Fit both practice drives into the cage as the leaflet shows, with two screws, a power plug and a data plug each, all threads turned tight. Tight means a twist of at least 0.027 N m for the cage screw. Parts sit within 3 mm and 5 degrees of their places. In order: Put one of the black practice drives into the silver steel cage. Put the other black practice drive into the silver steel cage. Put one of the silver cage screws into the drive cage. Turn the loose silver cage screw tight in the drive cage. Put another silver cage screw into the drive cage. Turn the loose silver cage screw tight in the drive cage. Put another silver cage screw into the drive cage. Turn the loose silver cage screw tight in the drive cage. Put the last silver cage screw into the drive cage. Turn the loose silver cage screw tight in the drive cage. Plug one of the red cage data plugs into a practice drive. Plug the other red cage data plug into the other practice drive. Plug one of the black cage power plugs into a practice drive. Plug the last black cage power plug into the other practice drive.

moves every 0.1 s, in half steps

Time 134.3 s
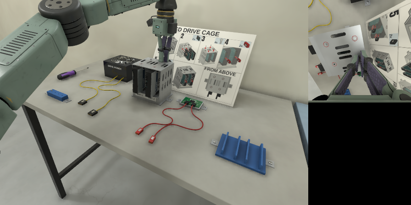C531 R514554428500600500575500567005e448517371

R507504504500624500500
R508504502500622500500
R508504502500622500500
R507504499500620500500
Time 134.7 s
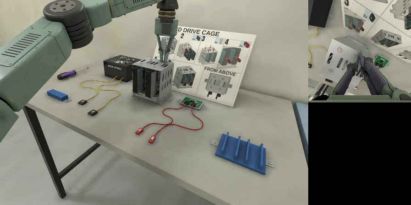C531 R515554429500600500599500487005e451518371

R507504499500620500500
R508504498500622500500
R506504497500620500500
R506504494500624500500
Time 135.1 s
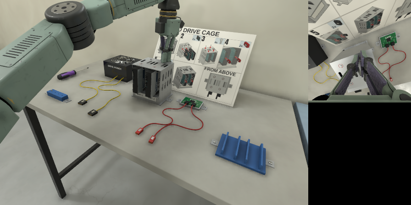C531 R516554428500600500555500417005e451519372

R506504494500622500500
R504504493498622499500
R501504494498622499500
R499504493500620500500
